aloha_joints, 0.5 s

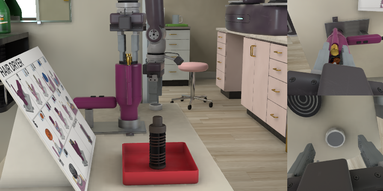R joints 14 52 36 95 4 -4 -4, 357 -267 53, 0 -1 -100, -26 -97 0, 94. L joints -21 31 33 79 0 36 94, 463 37 229, 0 0 -100, 96 -28 0, 26. Torso joints 817. Base. Camera 499 1253 361, -6 -98 -20, -100 7 0
[-0.361, 0.550, 0.581, 1.381, -0.003, 0.633, 1.646, 0.28, 0.253, 0.902, 0.631, 1.667, 0.069, -0.065, -0.062, 1.00, 0.817, 0.000, 0.000, 0.000]

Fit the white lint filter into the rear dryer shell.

[-0.357, 0.544, 0.584, 1.387, 0.005, 0.623, 2.120, 0.28, 0.253, 0.902, 0.631, 1.666, 0.070, -0.064, -0.062, 1.00, 0.817, 0.000, 0.000, 0.000]
